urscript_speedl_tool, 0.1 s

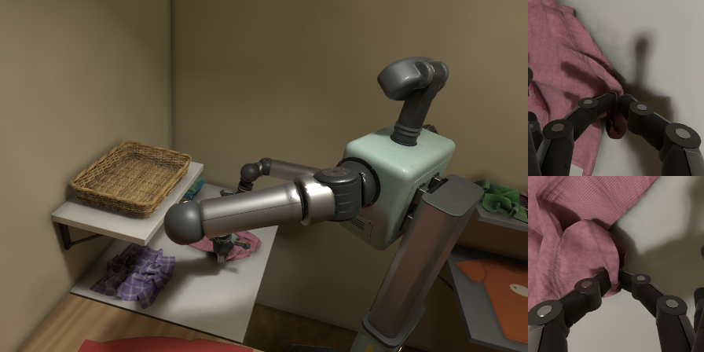R 2 983 1200, -17 99 -2, -30 -3 95, 0, tips 0 -12 145, 23 80 144, 0 4 147, -23 82 144. L -19 967 954, 9 93 36, -24 37 -90, 0, tips 0 10 145, 23 -79 145, 0 -7 148, -23 -83 144. Base. Camera 1833, 7 53 84, 99 -13 0

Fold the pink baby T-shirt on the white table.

speedl(in_tool([-0.072, 0.025, -0.038, -0.01, 0.04, 0.39]), a=5) # right
rq_move(254) # right
set_thumb([0.000, 0.000, 0.000]) # right
set_index([0.000, 0.000, 0.000]) # right
set_middle([0.000, 0.000, 0.000]) # right
set_ring([0.000, -0.011, 0.005]) # right
speedl(in_tool([0.000, 0.000, 0.000, 0.00, 0.00, 0.00]), a=5) # left
rq_move(255) # left
set_thumb([0.000, 0.000, 0.000]) # left
set_index([0.000, 0.000, 0.000]) # left
set_middle([0.000, 0.000, 0.000]) # left
set_ring([0.000, 0.000, 0.000]) # left
set_base([0.000, 0.000, 0.00])
